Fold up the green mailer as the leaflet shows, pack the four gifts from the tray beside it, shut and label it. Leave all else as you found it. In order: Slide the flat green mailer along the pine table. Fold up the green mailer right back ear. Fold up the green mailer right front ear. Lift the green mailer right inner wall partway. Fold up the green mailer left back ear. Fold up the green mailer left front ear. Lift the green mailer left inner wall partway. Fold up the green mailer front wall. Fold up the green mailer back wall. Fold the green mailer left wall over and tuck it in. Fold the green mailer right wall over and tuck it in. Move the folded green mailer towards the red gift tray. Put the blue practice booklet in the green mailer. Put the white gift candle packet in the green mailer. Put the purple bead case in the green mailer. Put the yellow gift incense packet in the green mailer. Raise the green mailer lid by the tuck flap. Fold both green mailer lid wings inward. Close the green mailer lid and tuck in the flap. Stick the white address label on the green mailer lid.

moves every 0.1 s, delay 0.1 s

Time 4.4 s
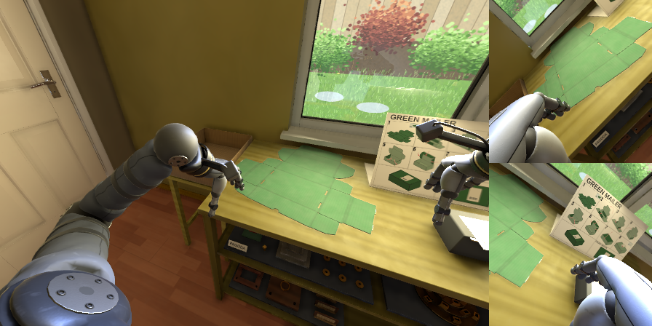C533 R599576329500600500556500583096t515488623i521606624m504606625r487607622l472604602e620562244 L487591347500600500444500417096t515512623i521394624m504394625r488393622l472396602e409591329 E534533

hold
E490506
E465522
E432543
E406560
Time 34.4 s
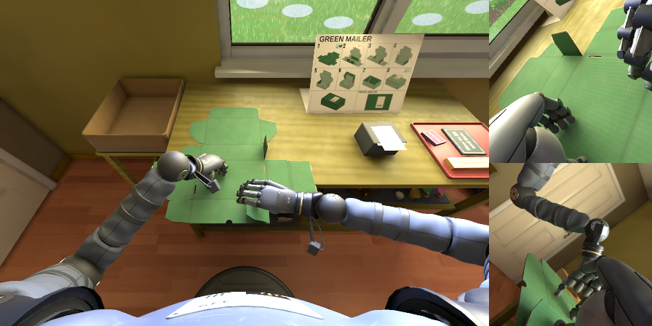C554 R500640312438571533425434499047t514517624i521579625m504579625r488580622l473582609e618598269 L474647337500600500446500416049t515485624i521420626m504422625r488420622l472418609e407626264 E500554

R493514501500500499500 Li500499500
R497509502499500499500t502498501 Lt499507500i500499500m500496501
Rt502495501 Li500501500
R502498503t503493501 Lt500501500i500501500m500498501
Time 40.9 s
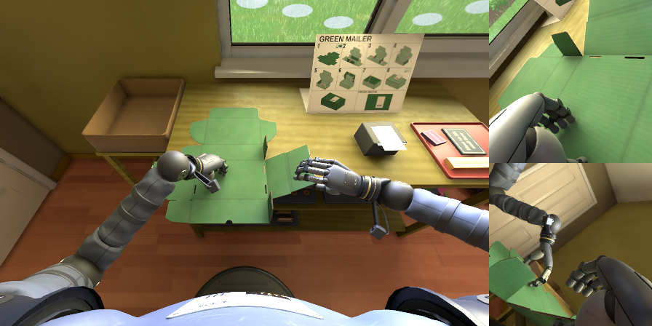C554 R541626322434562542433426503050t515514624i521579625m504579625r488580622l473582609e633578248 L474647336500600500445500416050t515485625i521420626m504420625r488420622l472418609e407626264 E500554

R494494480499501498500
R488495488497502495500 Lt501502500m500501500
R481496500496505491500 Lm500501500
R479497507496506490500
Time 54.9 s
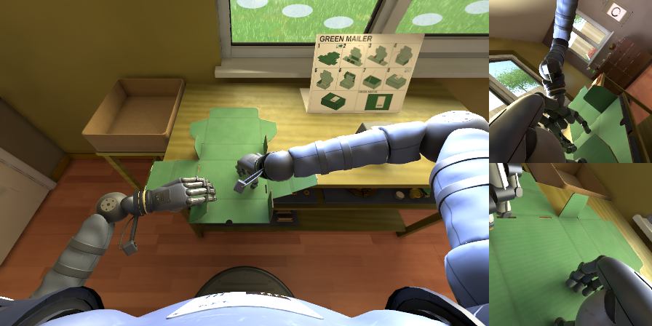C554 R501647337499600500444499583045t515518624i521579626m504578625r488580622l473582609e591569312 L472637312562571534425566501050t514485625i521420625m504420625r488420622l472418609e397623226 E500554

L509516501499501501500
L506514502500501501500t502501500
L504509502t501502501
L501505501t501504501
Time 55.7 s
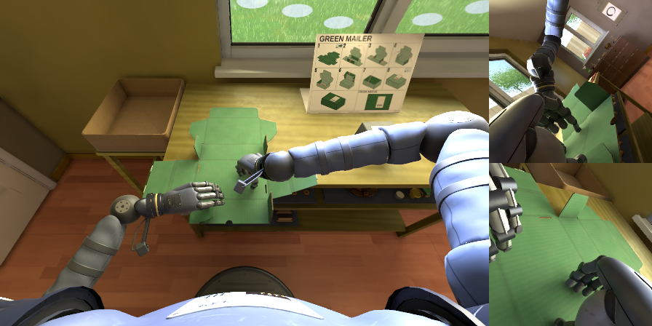C554 R501647336499600500444499583046t515518624i521579626m504578625r488580622l473582609e591569312 L473639312562571534424565501050t515485624i521420625m504420625r488420622l472418609e397623226 E500554

L481484502500499498500
L480488503500499498500t500502500
L483492503501499498500t500499500
L487494502501499498500t499497499
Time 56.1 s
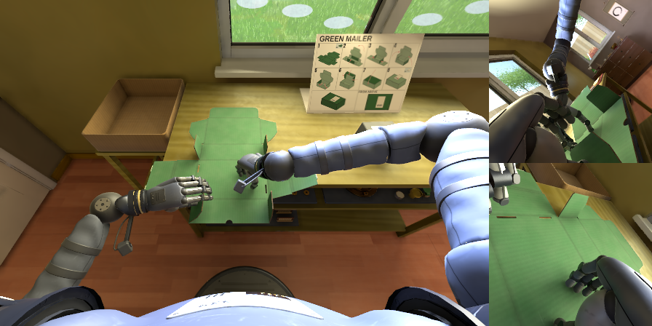C554 R501647337499600500444499583046t515518624i521579626m504578625r488580622l473582609e591569312 L465632312563569535426568499054t516489625i521420625m504420625r488420622l472418609e394620224 E500554

L493497501
hold
hold
L490501504500498499500
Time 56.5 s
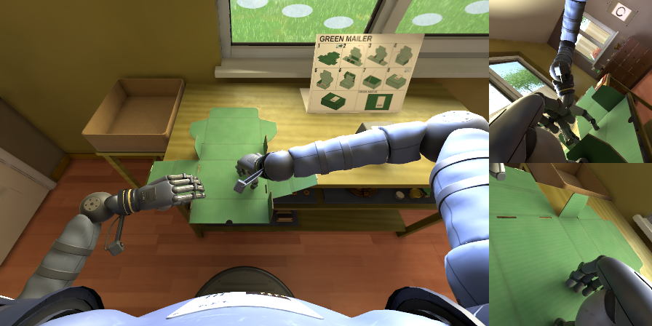C554 R501647337499600500444499583046t515518624i521579626m504578625r488580622l473582609e591569312 L462631312564568536427569499051t515486624i521420625m504420625r488420622l472418609e394620223 E500554

L477501506500497497500
L466502508501497495500
L458503511502496495500
L454504514501497497500
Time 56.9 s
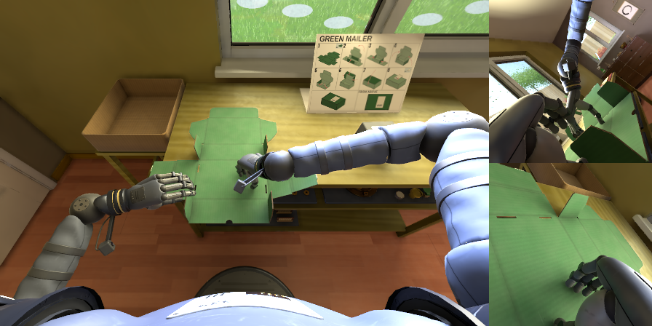C554 R501647337499600500444499583046t515518624i521579626m504578625r488580622l473582609e591569312 L451631315566564540431573497051t515486624i521420625m504420625r488420622l472418609e394620221 E500554

L454505515500499499500e488494513
L454506516e486492517
L454506517e487493519
L455506516e489494521
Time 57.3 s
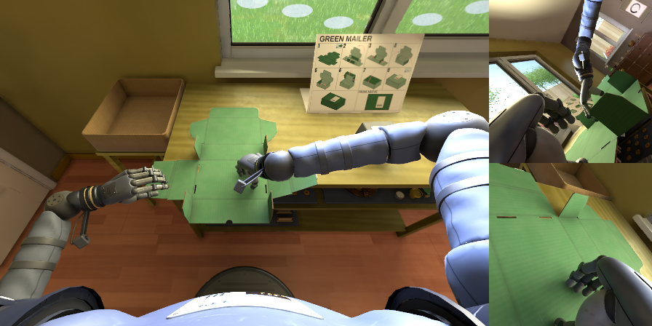C554 R501647337499600500444499583046t515518624i521579626m504578625r488580622l473582609e591569312 L430633321566562542433574497051t515486624i521420625m504420625r488420622l472418609e389617228 E500554

L459508515e490495521
L471516512e495498518
L483524508e501502515
L494530505e507506511
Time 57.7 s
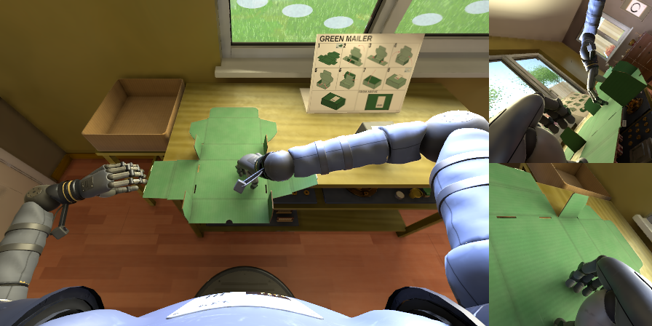C554 R501646337499600500444499583046t515517624i521579626m504578625r488580622l473582609e591569312 L414638327566562542433574497051t515486624i521420625m504420625r488420622l472418609e387616236 E500554

L503532502e509508507
L511525501e509508502
L517514501e509507498
L523505501e508505494
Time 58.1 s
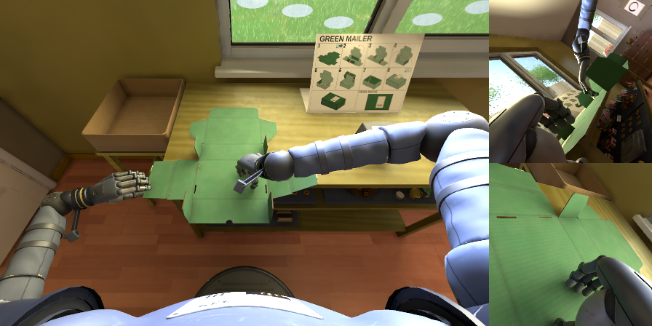C554 R501646337499600500444499583046t515517624i521579626m504578625r488580622l473582609e591569312 L417650327566562542433574497051t515486624i521420625m504420625r488420622l472418609e391620238 E500554

L525499500e507504492
L519489501e502502492
L511481501e498498493
L507475501e495496493
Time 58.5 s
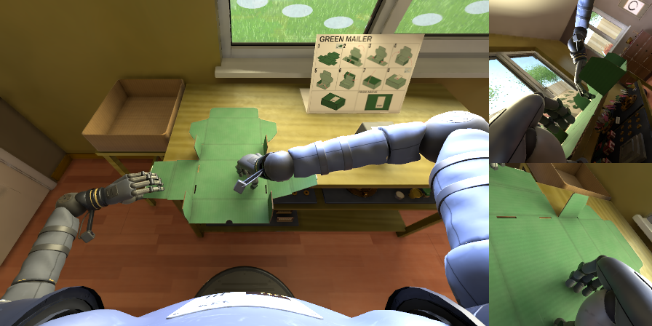C554 R501647337499600500444499583046t515517624i521579626m504578625r488580622l473582609e591569312 L425647327566563542432574496051t515487624i521420625m504420625r488420622l472418609e392620235 E500554

L507472501e494495494
L509469501t500498501e493494494
L512466502e494494495
L517466501e495495497
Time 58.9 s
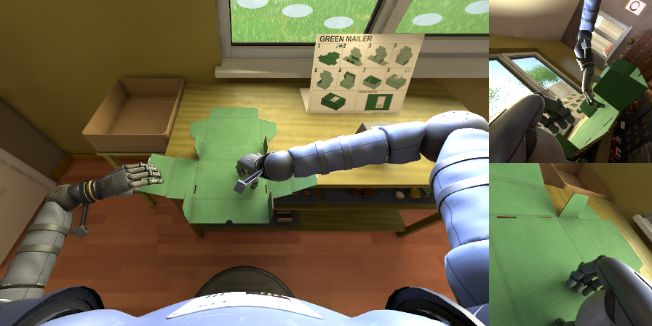C554 R501647337499600500444499583046t515517624i521579626m504578625r488580622l473582609e591569312 L429634327566563542432574497052t515487624i521420625m504420625r488420622l472418609e389618233 E500554

L520468501e496496498
L524471501t500497500e497498500
L527474501e498499502
L530479501e500500503
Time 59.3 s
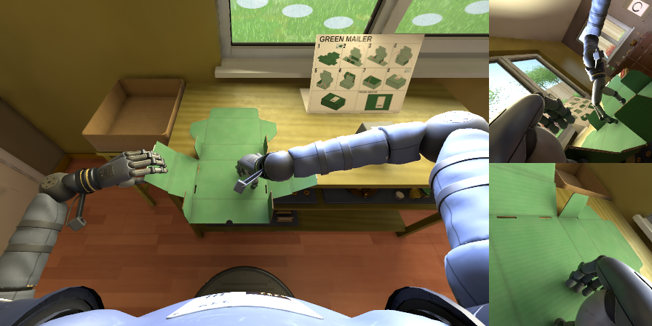C554 R501647337499600500444499583046t515517624i521579626m504578625r488580622l473582609e591569312 L439620327566563542432574496052t515487625i521420625m504420625r488420622l472418609e387616233 E500554

L533483502t500496499e501502505
L532486502e502503506
L526490501e502502506
L509497501e501501501
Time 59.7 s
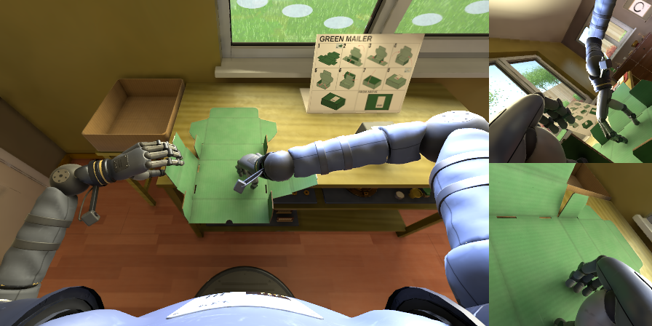C554 R501647337499600500444499583046t515517624i521579626m504578625r488580622l473582609e591569312 L452612327566563542432574496050t515485624i521420625m504420625r488420622l472418609e388617235 E500554

L489505501t501498500e500500496
L473512501e499499492
L465517499e499498490
L465522496t501500500e500499488
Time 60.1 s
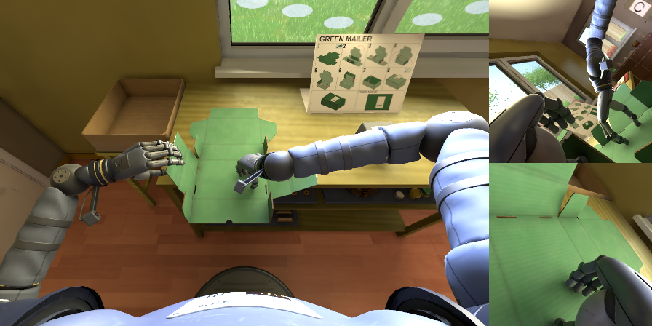C554 R501647337499600500444499583046t515517624i521579626m504578625r488580622l473582609e591569312 L446615327566562542433574497048t515484624i521420625m504420625r488420622l472418609e387616233 E500554

L469525493t501501500e501500488
L477522493e501500491
L485516496t500502500
L492508499
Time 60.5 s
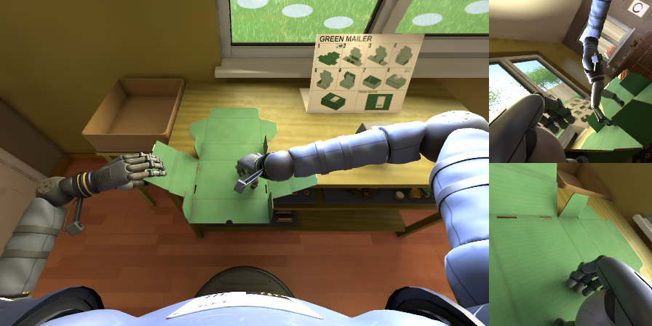C554 R501647337499600500444499583046t515517624i521579626m504578625r488580622l473582609e591569312 L434624324566562542433574497049t516484624i521420625m504420625r488420622l472418609e388616229 E500554

hold
L500501501
hold
R500501501500500500500
hold
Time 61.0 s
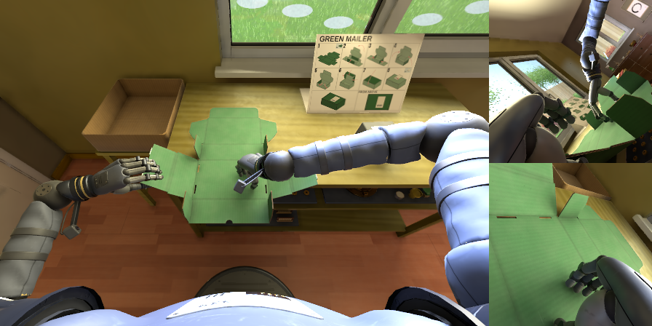C554 R501647337499600500444499583046t515517624i521579626m504578625r488580622l473582609e591569312 L432626323566562542433574497050t515486624i521420625m504420625r488420622l472418609e388616229 E500554

hold
hold
hold
R500500500
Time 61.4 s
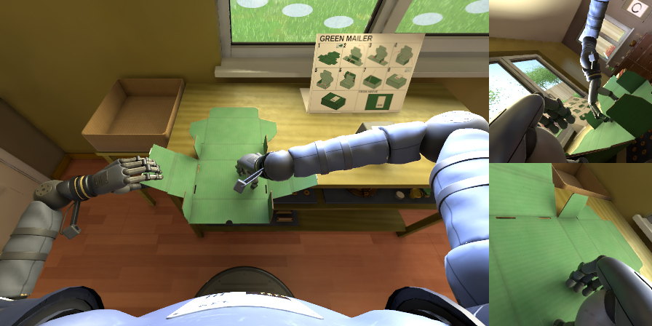C554 R501646336499600500444499583048t515516625i521579626m504579626r488580622l473582609e591569312 L432626323566562542433574496051t515486624i521420625m504420625r488420622l472418609e388616228 E500554

hold
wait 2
L501502490499500502500t500504500i500496500m500496500r500495500l500495500
Rt500495500i500505500m500505500r500504500l500505500 L503503479498500505500t500506500i500494500m500494500r500494500l500494500
Rt500486500i500513500m500513500r500513500l500511499 L505504470496501507500i500495500
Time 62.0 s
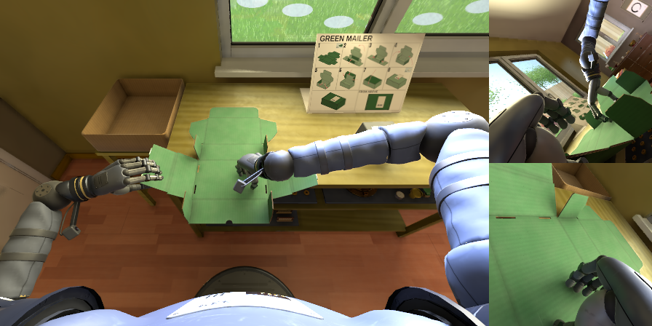C554 R500646336499600500444499583049t515515625i521579626m504579626r488580622l473582609e591569312 L433626320565564541431572496054t515488624i521418625m504418625r488418622l472415609e387615223 E500554

Rt500481500i500518500m500518500r500517500l500513497 L509506464495501507500
R501496499499496499500i500514499m500515499r500514500l500511496 L517508463492499504500r500499500e502488464
R502492498499491498500m500511499 L525509464490497499500e507490465
R502490500500488499500m500504499 L529509466489496496500
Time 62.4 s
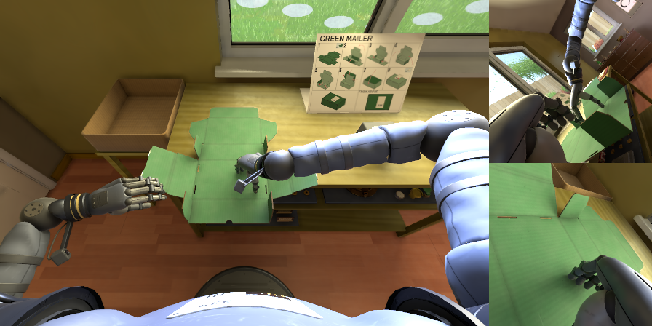C554 R501645336500600499440501580085t515497625i521597626m504597625r487597622l473594607e591566312 L438629304559573535426566488062t515492624i521415625m504415625r488415622l472412609e388610208 E500554

R500490503500485500500t500499500m500500501l499504498 L531510468489496496500
R498495506499484500500m500498501 L533512474491493496500
R497499507499484500500 L535515482493490496500
R498501507500483500500m500499500 L535517494496486497500
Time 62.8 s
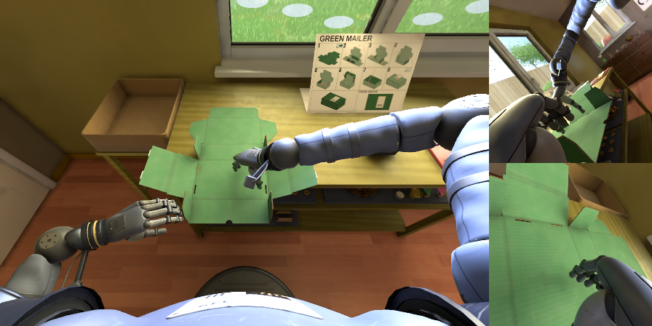C554 R500642338501600499424502564088t515495625i521598625m504599626r487598622l473595607e591559313 L453634292561574529432567471062t515492624i521415625m504415625r488414622l472412609e397609195 E500554

R498502507500483500500e488478506 L534518504499484499500e519504488
R497502507500484500500 L533519509500483499500e535511486
R497501508500484500500e483477506 L532519510501483499500
R498501508500484500500e484485505 L531517510501484499500
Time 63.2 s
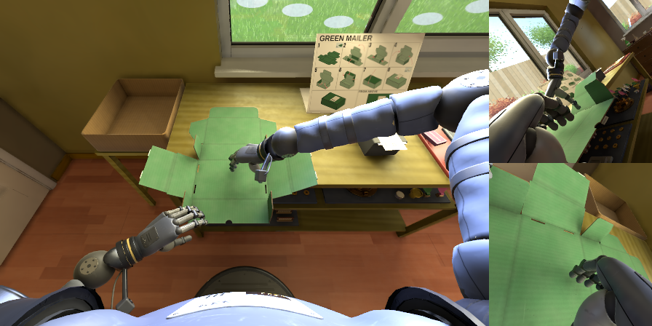C554 R499643341502600499410502543088t515495625i521598625m504598626r487599622l473595607e585549315 L468643294554573542443568454062t515492624i521415625m504415625r488414622l472412609e414614188 E500554

R498501508500485500500e495501502 L529516509501485500500
R497504506500486500500e505521500 L524513508501487500500e529505495
R499509504500488501500 L518510506500491500500e511503500
R499512502500492501500 L509505503500496500500e503501501
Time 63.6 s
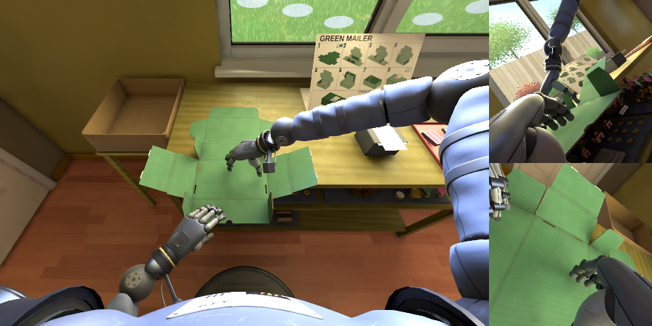C554 R498644344501600500402502522088t515495625i521598625m504598626r487599622l473595607e584555316 L479649298544572553454569444062t515492624i521415625m504415625r488414622l472412609e426616186 E500554

R499513501500497500500
R500513500 L500500500
R502517499
R503517499m500504501
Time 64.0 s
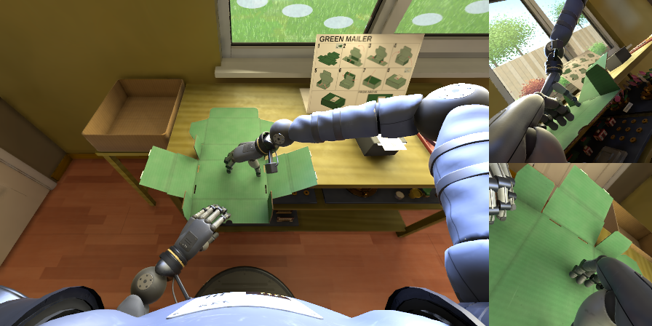C554 R497647345499600501402499518087t515495624i521598625m504595624r487599622l473595607e584560317 L480650299543572555456569443062t515492624i521415625m504415625r488414622l472412609e426617187 E500554

Rm499505501
R504517498t500502500m499507502
hold
Rt500503500m498508502
Rm498509502
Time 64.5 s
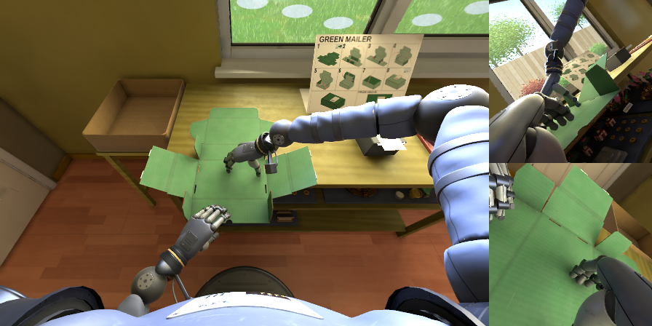C554 R497647346499600501402499518088t515494624i521598625m505595624r487599622l473595607e584559317 L480650299543572555456569443062t515492624i521415625m504415625r488414622l472412609e426617187 E500554

Rm498510502
Rt500504501m498510503 L499501502
Rm498511502
Rm498511502
Rm498512502
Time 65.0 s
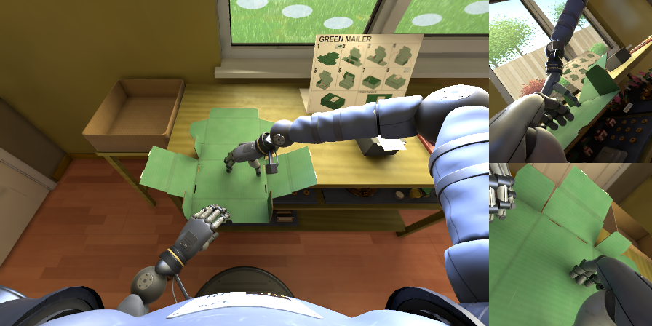C554 R497647346499600501402498518087t515495624i521598625m504595625r487599622l473595607e584559317 L480650299543572555455569443062t515492624i521415625m504415625r488414622l472412609e426617187 E500554

Rt500504501m498512502
Rm497513502 L499500507
R502518499m497514501 L499500516
L499500522
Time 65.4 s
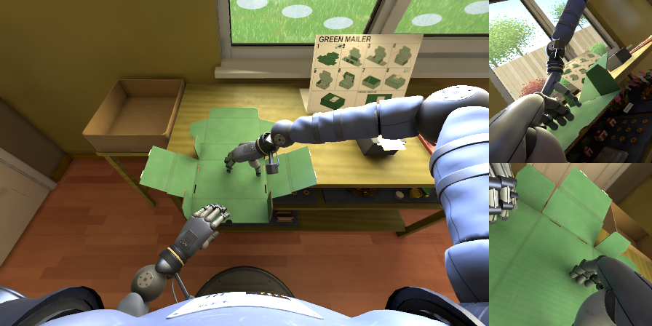C554 R497647346498600502402498517087t515495624i521598625m504596626r487599622l473596607e585560317 L480650302543572555455570444062t515492624i521415625m504415625r488414622l472412609e425619190 E500554

Rm497515500 L498497523498500501500
L499490520496500502500e501512516
Rm497516500 L499482516494499504500e513511511
L498479514491498507500e529511509
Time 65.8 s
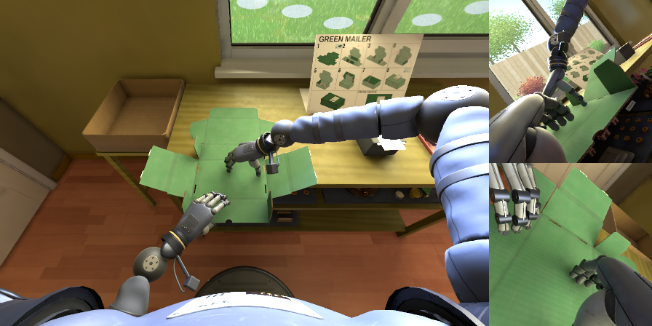C554 R497647346498600502402498517087t515495624i521598625m504596626r487599622l473596607e585559317 L480645309540576551453565440065t517495624i521415625m504415625r488414622l472412609e428624196 E500554

Rm497517500 L497481515488495508500t497496500e538513514
Rm498517499 L497485517487494509500e536516523
Rm498517499 L497488518486494509500t495493501e529517532
Rt500502501 L498490519486494509500t495492501e520517539
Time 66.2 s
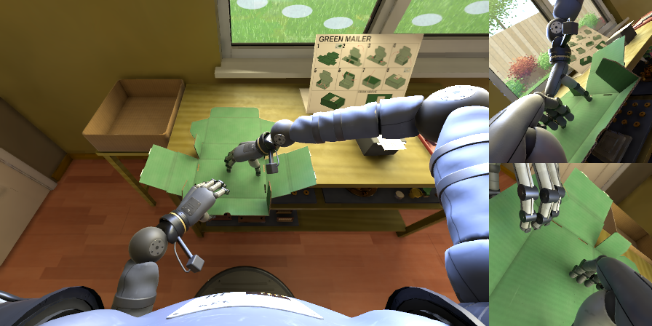C554 R497647346498600502402498518089t515496625i521598625m503601626r487599622l473596607e585559317 L479639314528587540451549428067t518497624i521415625m504415625r488414622l472412609e439628202 E500554

L498494520486494509500t494491501e512517545
Ri500499500m500508499 L498497521486495509500t494490500e506516550
Rt500509501i500495501m501496501 L499498522486495508500t493490500e501513555
Rt501519501i500490501m502491501 L499500524486496508500t492490500e497509559
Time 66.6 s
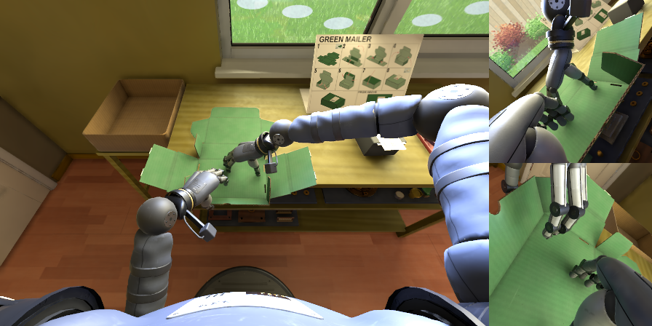C554 R497647346500600501402499518092t515496625i521597625m502609625r487599622l473596606e584559317 L478636321511597520455523414064t517494624i521415625m504415625r488414622l472412609e446636227 E500554

Rt501530501i500485502m502488502 L499502527486497508500t493491500e493505561
Rt501531501m502488502 L500503525487498506500e492501555
Rt501527501i499487502 L500506520489499505500e493498541
Rt500522500i499491501m500492501 L500511514493500504500e490498523
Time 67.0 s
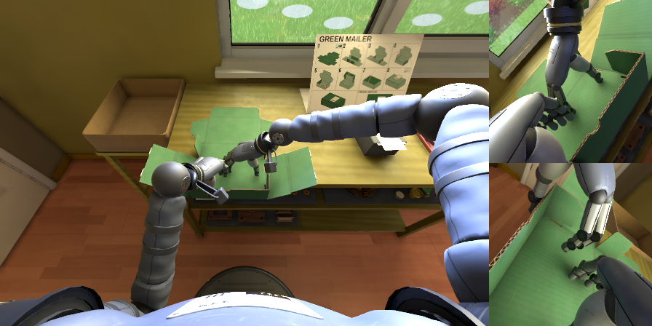C554 R497647346500600501402500518080t515503626i521593626m504603625r487599622l473596606e584559317 L477637329501600502458502409062t514491625i521415625m504415625r488414622l472412609e444637249 E500554

Rt501516500i500493501 L500517506t497493499e482499505
Rt501511500i500496500 L500522501499501500500e476501494
Rt500504500i500498500m500496500 L500523499e475500492
Rt500499500i500501500 L500521499e475498493
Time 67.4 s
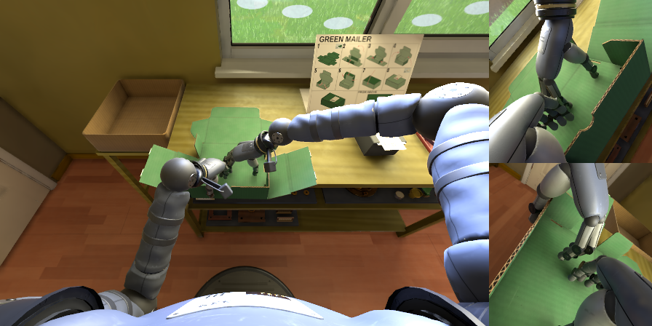C554 R497647346501600501402500518075t516507626i521592626m504601625r487599622l473596606e584559317 L477643329499600499459499409062t513492624i521415625m504415625r488414622l472412609e435637249 E500554

Rt500497500i500502500m500497500 L500519500t498492500e476497495
Rt500495500i500503500 L501519501t499493500e480498496
Rt500493499i501504499m500499500 L501519502t500494500
Rt500492499i501505499 L500521502t501495500
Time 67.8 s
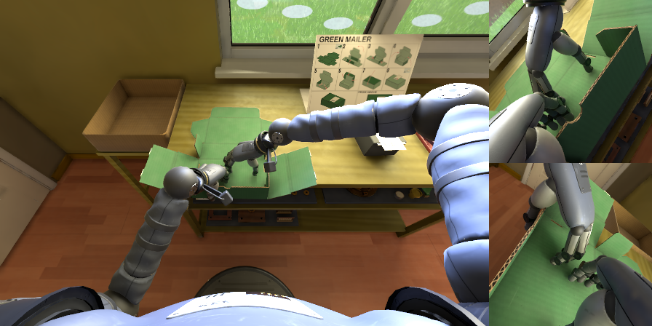C554 R497647346500600501402500518074t515507626i520592626m504599625r487599622l473597606e584559318 L477647329500600501459501409060t512490624i521416625m504415625r488414622l472412609e428636249 E500554

Rm500501500 Lt502495501m500499501
Rt501492500m501500501
Rt501492500 Lt502495501i500498501
Ri500501500m501501501
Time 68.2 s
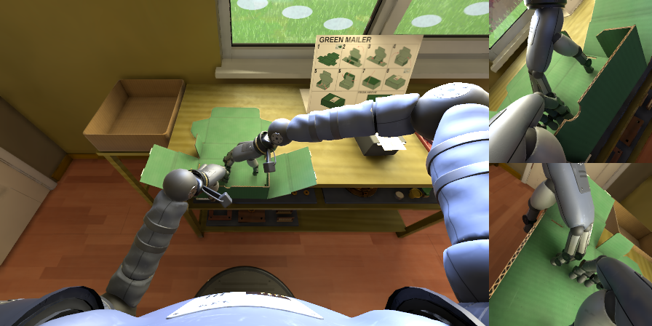C554 R497647347501600501402501518077t515505626i521596626m503598625r487599622l472597606e583559318 L477647329501600503459503409059t514490625i521416625m504416625r488414622l472412609e427636248 E500554

R506518502t500491499i500501500 L500519505t502496500e497499503
R506517510t500489499i500503500m501503500r500502500l500503498 L500520513i501497501m500498502e491497514
R506516517t500487498i500504500m500504500r500504500l500504498 L500520520m500496502e490496521
R506514523t499489498i500504500m499505501l500505498 L499520526i500494501
